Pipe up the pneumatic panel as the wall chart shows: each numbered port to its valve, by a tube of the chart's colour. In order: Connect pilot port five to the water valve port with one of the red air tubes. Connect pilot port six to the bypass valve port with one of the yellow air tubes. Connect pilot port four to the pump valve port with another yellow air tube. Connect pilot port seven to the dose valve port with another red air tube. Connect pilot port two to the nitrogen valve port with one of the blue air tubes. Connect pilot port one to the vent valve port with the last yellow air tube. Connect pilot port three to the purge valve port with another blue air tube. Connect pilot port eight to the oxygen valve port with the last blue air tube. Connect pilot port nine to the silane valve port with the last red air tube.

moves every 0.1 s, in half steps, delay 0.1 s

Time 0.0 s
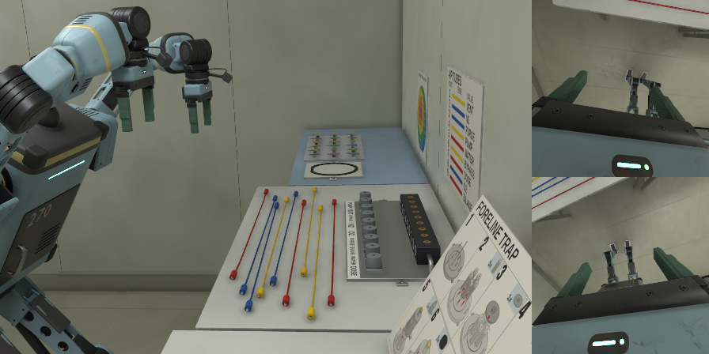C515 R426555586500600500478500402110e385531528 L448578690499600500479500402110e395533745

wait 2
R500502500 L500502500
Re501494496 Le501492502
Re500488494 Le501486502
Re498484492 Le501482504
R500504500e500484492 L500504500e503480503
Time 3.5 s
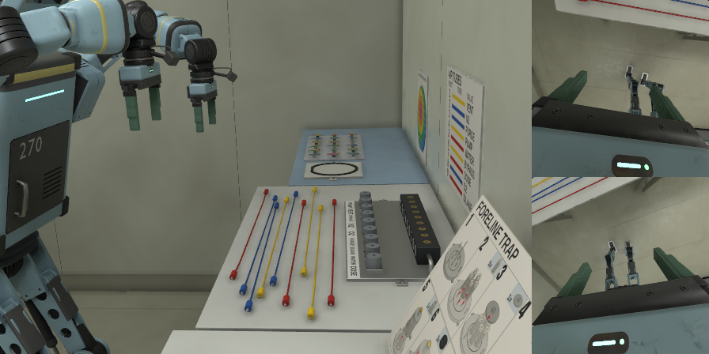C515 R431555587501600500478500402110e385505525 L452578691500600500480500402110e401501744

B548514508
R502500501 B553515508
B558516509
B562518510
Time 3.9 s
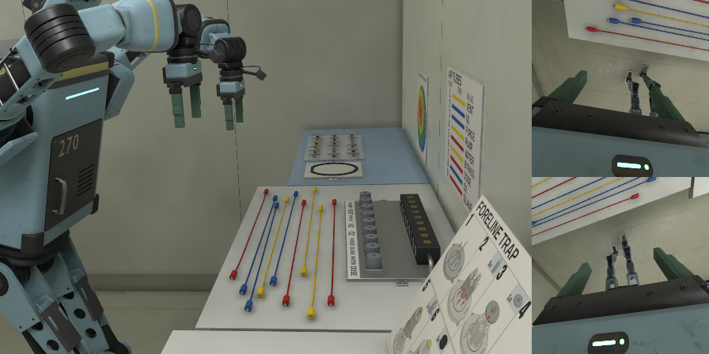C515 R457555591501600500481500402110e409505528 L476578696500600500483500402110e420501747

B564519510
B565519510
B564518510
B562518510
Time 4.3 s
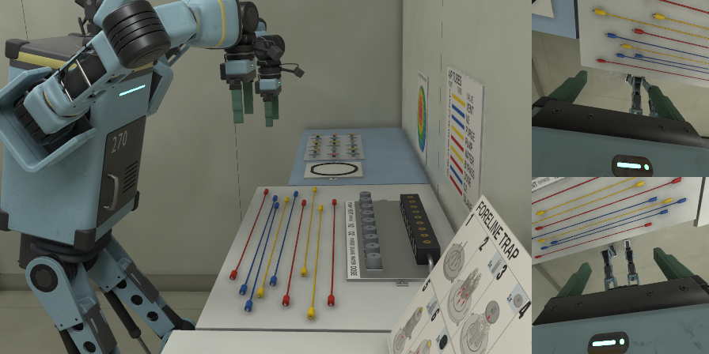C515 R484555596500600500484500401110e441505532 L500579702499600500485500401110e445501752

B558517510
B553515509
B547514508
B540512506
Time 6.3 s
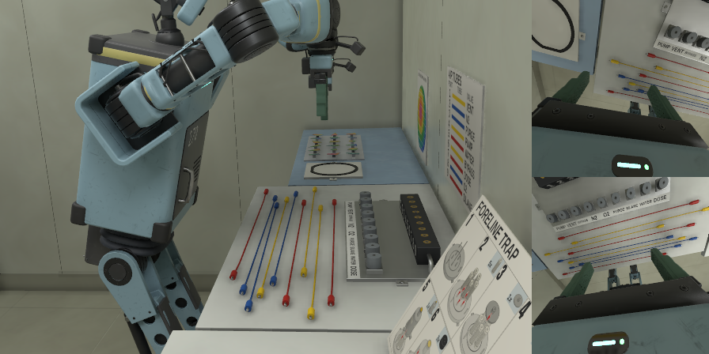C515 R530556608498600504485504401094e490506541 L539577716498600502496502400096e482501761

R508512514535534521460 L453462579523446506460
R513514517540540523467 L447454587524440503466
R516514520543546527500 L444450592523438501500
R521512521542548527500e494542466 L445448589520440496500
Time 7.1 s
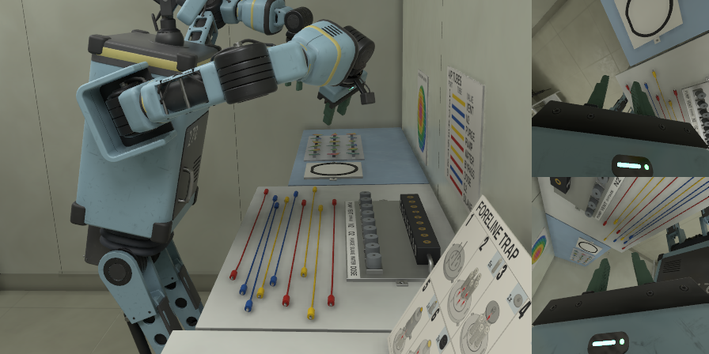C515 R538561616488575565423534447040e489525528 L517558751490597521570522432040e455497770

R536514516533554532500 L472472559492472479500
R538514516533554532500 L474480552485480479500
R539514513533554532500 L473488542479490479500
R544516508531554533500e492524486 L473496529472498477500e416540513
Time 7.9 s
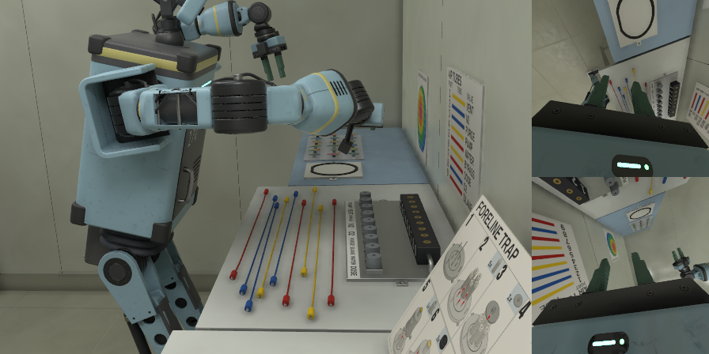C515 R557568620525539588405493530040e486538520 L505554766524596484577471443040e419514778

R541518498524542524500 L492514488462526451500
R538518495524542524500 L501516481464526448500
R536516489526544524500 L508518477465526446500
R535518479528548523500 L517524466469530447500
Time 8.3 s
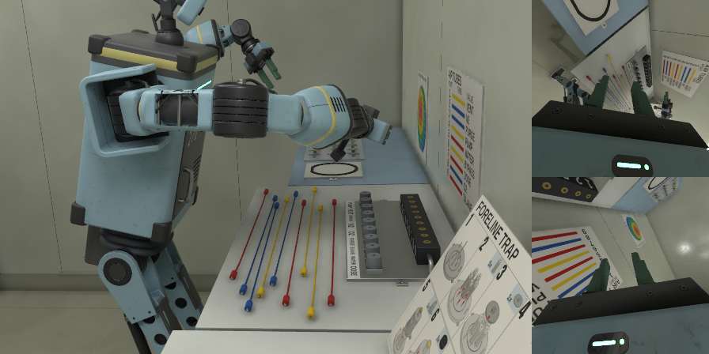C515 R566572619547530583423468555040e486540520 L504557763551571452546430445040e404532777

R533518469528554523500 L522530454476532449500
R527520458528558523500 L523536439486538458500
R518520447526560524500 L520542427495546468500
R508524435521562523500 L520546421505552475500
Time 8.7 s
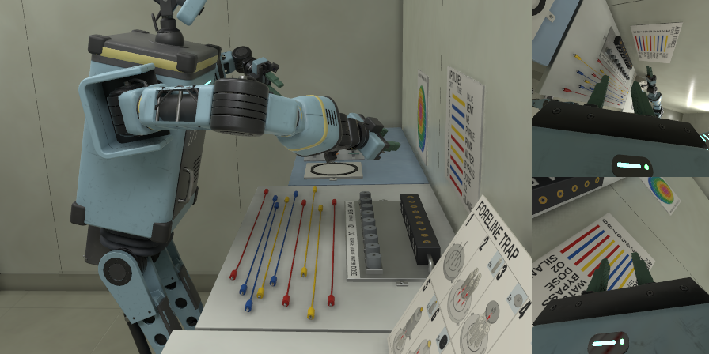C515 R572576612573525564458443570040e486539520 L509564752555542428504413452040e403550778

R501524427515562523500 L520544421517558480500
R497524426509558522500 L520542427525562484500e601496532
R491522428502554520500 L522538435527564486500e609490528
R484518434497550520500 L523534443529562485500
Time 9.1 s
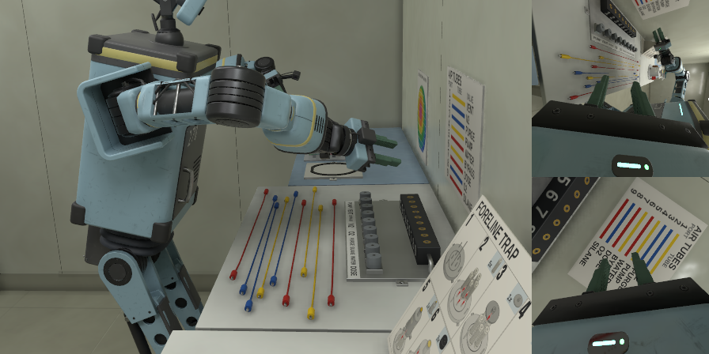C515 R572581596590533529502432573040e485534520 L514573736525546415468421447040e420553784

R479516437495546518500 L524530447531562486500
R476510440491542519500 L525526451531562486500
R475512443489538520500 L526526455530562489500
R470512442489538520500 L524528455531562493500
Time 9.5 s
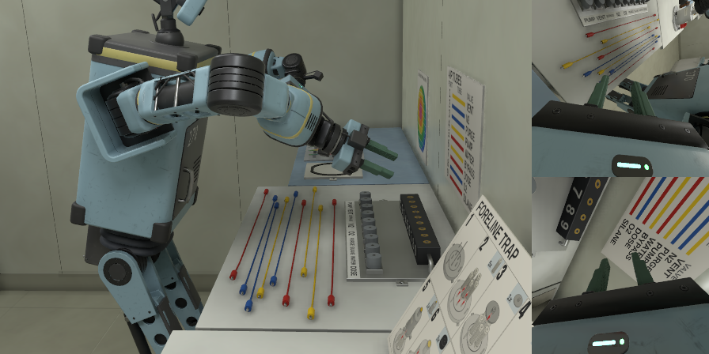C515 R567585582588547497536437569040e485529521 L519580724492565424436438454040e446548787

R463514440487538520500 L526530453534560494500
R460516437485538521500 L524532453536558495500
R457518432486540523500 L521536452541556498500
R457522432488542524500 L522538454548552498500e619470431
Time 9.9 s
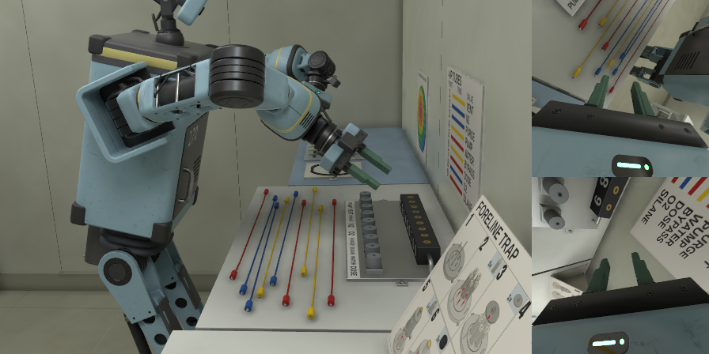C515 R558588568574558468564452560040e486526523 L524587714466582454417451474040e474543781

R457522432488542524500e508492512 L522538456551548497500e613464418
R455522432486542523500 L523534460555542494500e602468409
R454522437488542522500 L524532462558538491500
R453526441490542522500 L526530463560532484500
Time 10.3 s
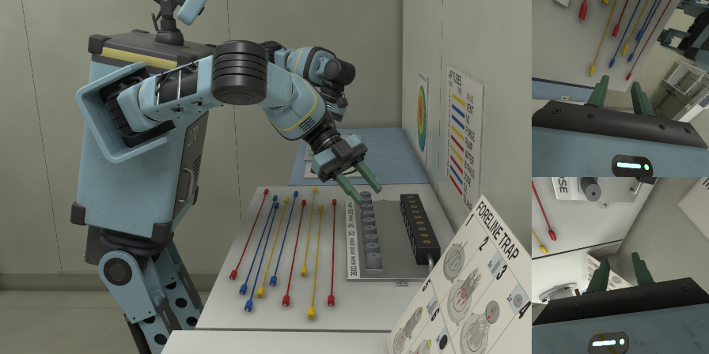C515 R548593553549565442587470539040e487524525 L529595705460591503409460487040e499536763

R454530443490540522500 L528530462560528478500
R454534445490538522500 L532528461557528473500e563478381
R451542448490538522500 L535534456555528469500e555482371
R449560448491536519500 L536548452553528468500e547506363
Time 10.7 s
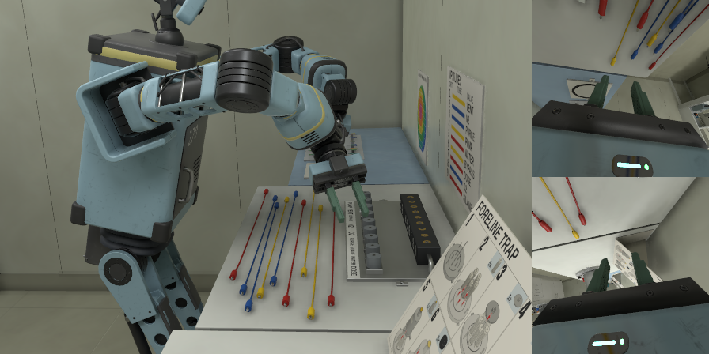C515 R538600541517566427598487512040e488528525 L536602697481584551402481495040e516532739

R449578448491532517500 L533566449545526470500e537536366
R456580457493524512500 L522572456533520478500e523548389
R466576469497514509500 L509574468521512487500
R477554478497508503500 L503556482511506495500
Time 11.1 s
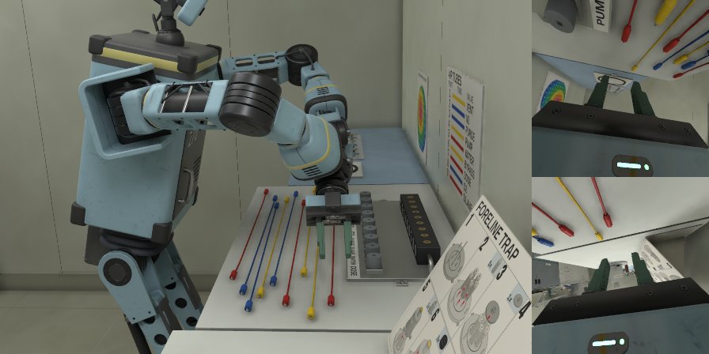C515 R528617530493562422600499491040e490538525 L542616687506565576400499508040e524538711

R483540486 L500542492504504501500
R492522494500500500500 L499524496
R498508499 L499510498500500500500
R500502500
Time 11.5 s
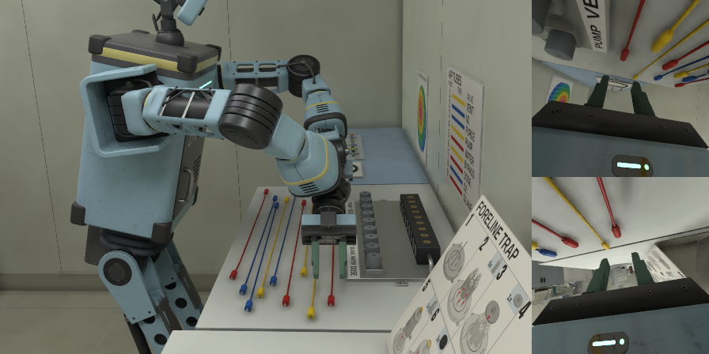C515 R525624528491561422599500489040e490543524 L542624685508562578401500511040e525546703

hold
hold
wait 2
R502518501500502500480 L502520506500500500480
R504536501 L503540510
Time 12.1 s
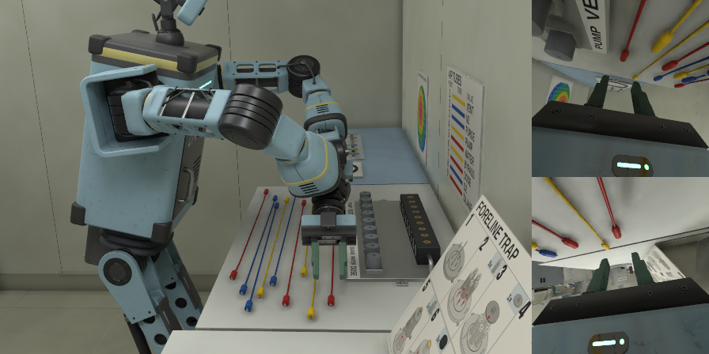C515 R525624528491561422599500489040e490544524 L542624685508562578401500510040e525546703

R504546501e513524517 L502550508
R502544501500502500500 L504546505
R501538502 L501540504
R499530502 L498532501
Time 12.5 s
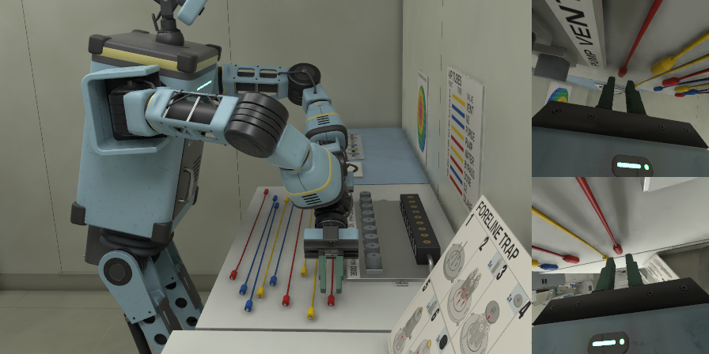C515 R526633528490561422599500487020e493549528 L543634687508562578401500510020e524552702

R500514500 L499516498
R500504500
R500504500
L500504500
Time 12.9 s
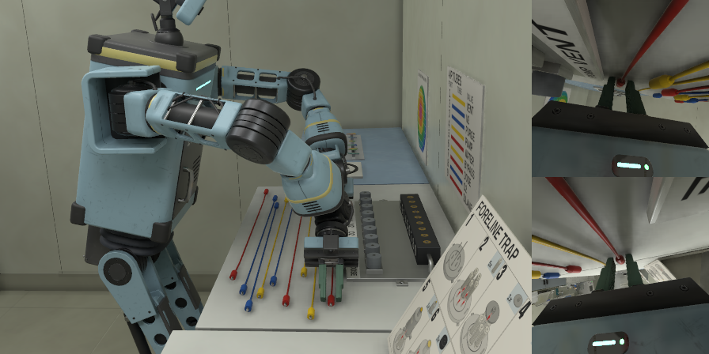C515 R526636528490561421599500487020e494551529 L543637687508561579401500510020e524555701

R500504500502500501480 L500504500500498500480
hold
L500504500498500501500
hold
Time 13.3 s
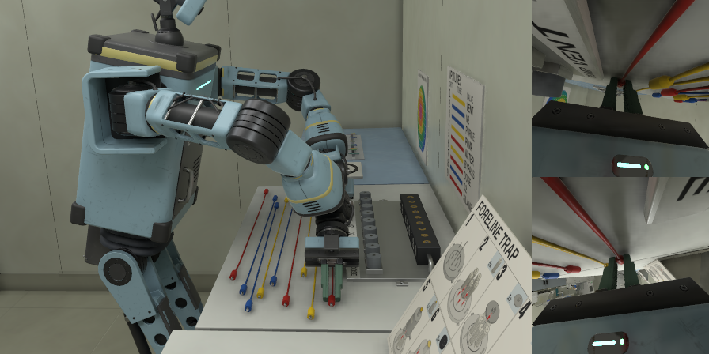C515 R526636528490561422599500487012e494551529 L543637687508561579400500510012e524556701

R498500501 L500500500
R499482502502500499500 L501482496498500499500
R500458508502500493500 L501456489494500493500e503458510
R506432515506500479500 L504424480486502481500
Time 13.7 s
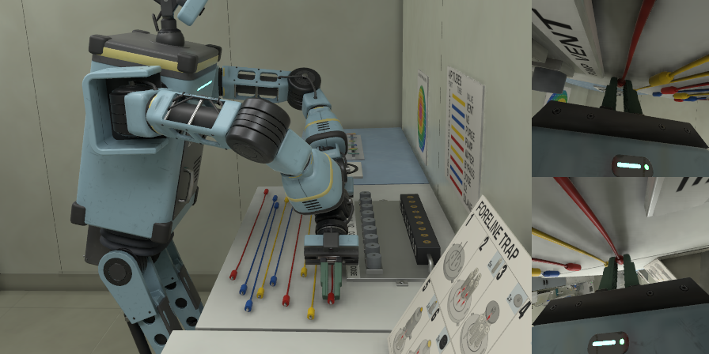C515 R526634529490562422599499487012e493551528 L543635686509562578401501510012e524555702

R506424521513500465500 L505410469479504471500
R509432522516502456500 L506416465472504462500
R511446522517502451500e463464465 L508428464468504457500
R511458522516502449500 L511440466468504457500
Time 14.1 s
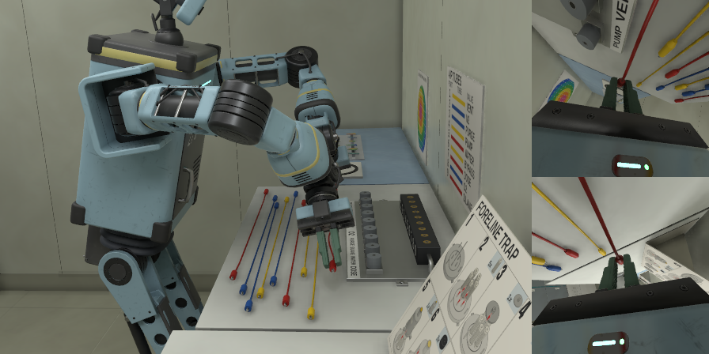C515 R527619533509569429595473485012e486541520 L544617680527570566404527510012e524540707

R511466522516502449500 L511448466468504457500e493458519
R511470522518502449500 L512454463467504458500e493464517
R511472524521502450500 L515456460465506460500
R516472526523502451500 L518460457464508463500
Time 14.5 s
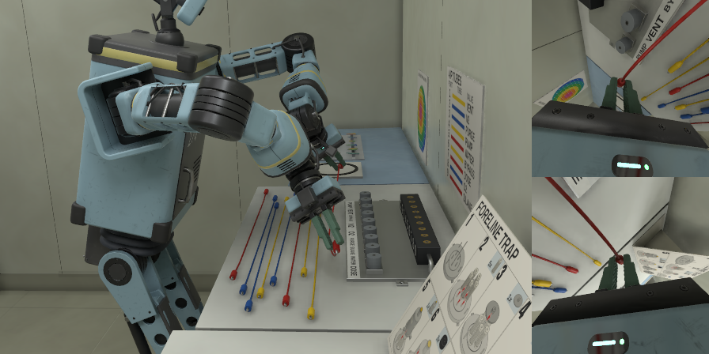C515 R530611538535570438578441478012e478537513 L547605672553571547419559502012e523530712

R518472532526502453500 L524464453459508468500
R520470538531500457500 L532468445455510474500
R523470541535498463500 L536474439453514481500
R522472546538496468500e472504483 L537484437451518490500e495510539
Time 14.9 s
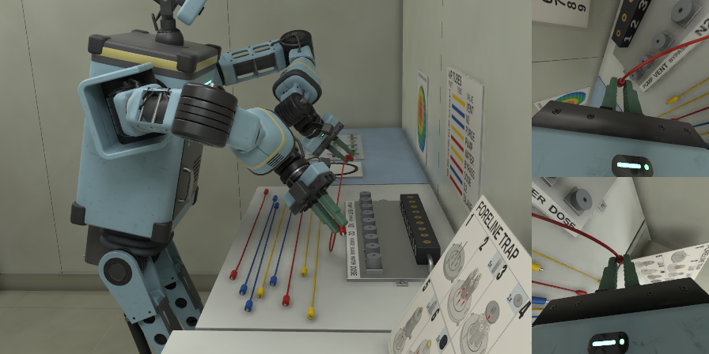C515 R534605546558566452554425463012e471539508 L553598660571568520434574485012e521528717

R519474551542496473500e475502485 L539490434449520498500e494518543
R518476553544494481500e475502485 L541498434452522506500e494528543
R516480554545492489500 L542504431453526512500e496534537
R516482554546492495500 L544506424456526519500
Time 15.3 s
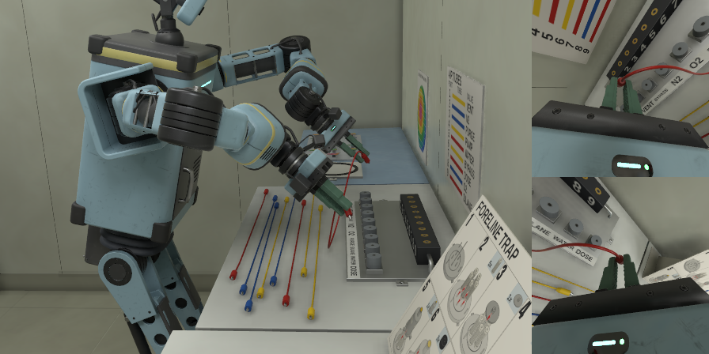C515 R538599557572566476542432441012e466540505 L562596646571568484431565469012e520532726

R514488552548492500500 L544508422460524527500
R510494549547490511500 L541508421467522535500
R509502543546490522500 L539508420475518541500e512520457
R515506535543492525500 L543506427483514541500e514540442
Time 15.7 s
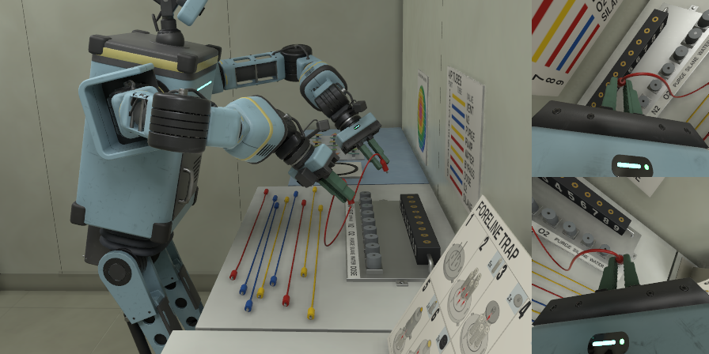C515 R540597568569572505549458423012e461541503 L571597629550573454414538467012e521538726

R521510527537492526500 L548506436489514539500e515558431
R529518521530492524500 L546516451492512536500e512558428
R538526514525494520500 L545526470492508529500e506550429
R543532510522496517500 L547528482494508523500
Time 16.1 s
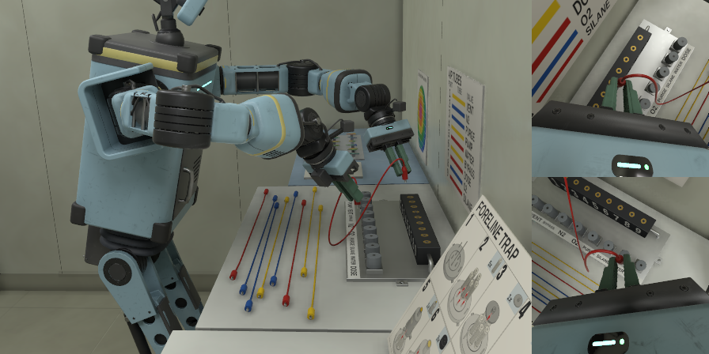C515 R546600574554579529558490419012e463540504 L581600616523579444404509473012e524548712

R535546506516498510500 L534544494496506514500
R523566499 L518568505
R510562499e517520509 L511564509
R504544499 L504544505500500500500
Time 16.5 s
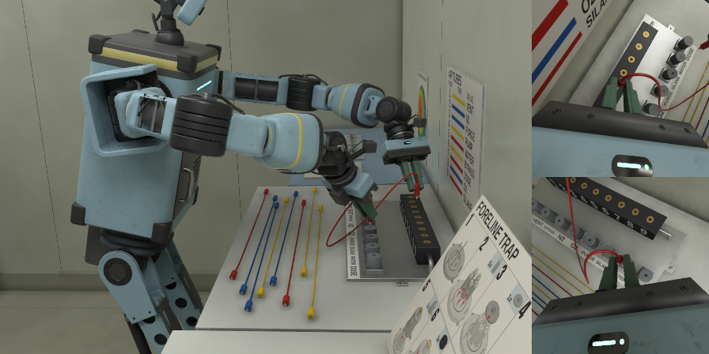C515 R553611575548579537560501420012e470543507 L587611615514579441403500477012e524558700

R500526500 L501524502
L500512500
hold
hold
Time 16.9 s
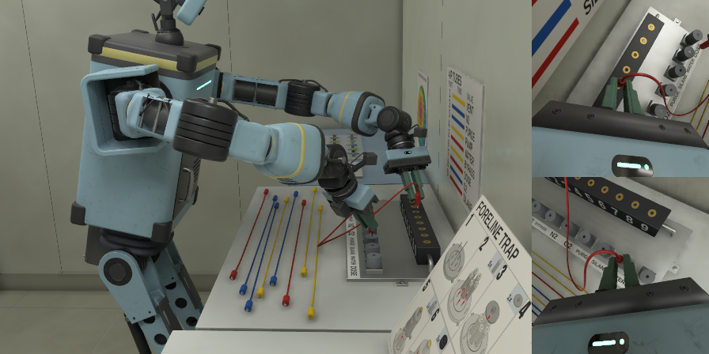C515 R553616575549579536560500420012e471546508 L588615615514579441403500477012e523562699

R500500500
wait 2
R501510498 L500510500
R503520497 L501522502501500498500
R504524499 L500526500
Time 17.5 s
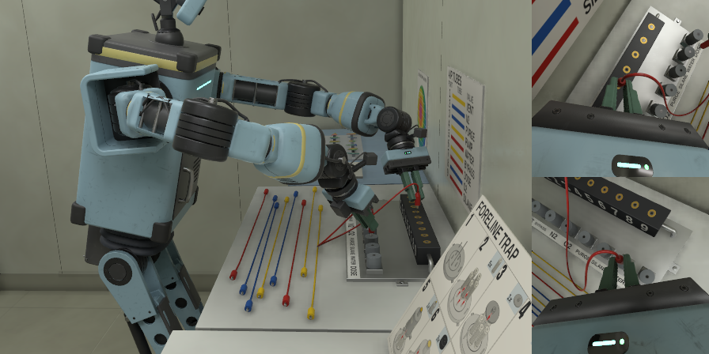C515 R553616575549579536560500420012e471546508 L588615615514579441403500476012e523562698

R502522499 L502520499
R500518500 L500518500
R498518499501500502500 L500518500
R498520499499500504500 L500522500502500501500
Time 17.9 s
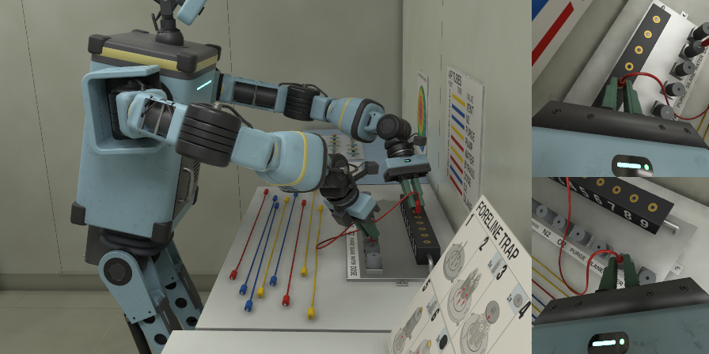C515 R554621574549579536560500420012e472548509 L588621616515579441403501476012e522565698

R498528499 L500528500
R498526499 L500528500505500503500
hold
R499524498498500507500
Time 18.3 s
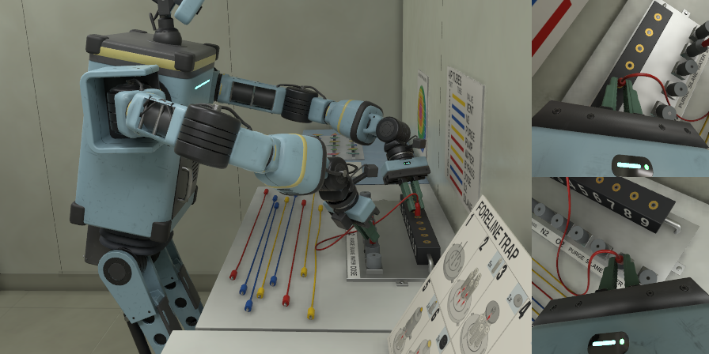C515 R554623574549579537560500420012e473549509 L588622616516579441403502476012e521566696

hold
hold
R497532497498500507500 L498534501
R496542495497500509500 L499544502507500504500
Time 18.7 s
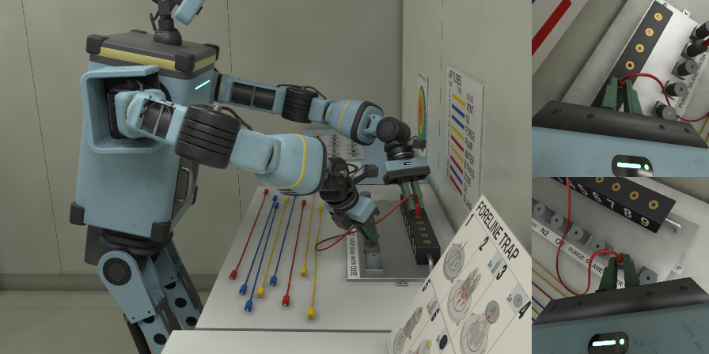C515 R554623574549579537560500420012e473549509 L588622616516579441403501476012e522566696

R496550495495502512500 L499552502510502505500
R494554495 L499556502511502507500
R494552493495500512500 L499554502
R494546495 L499548504
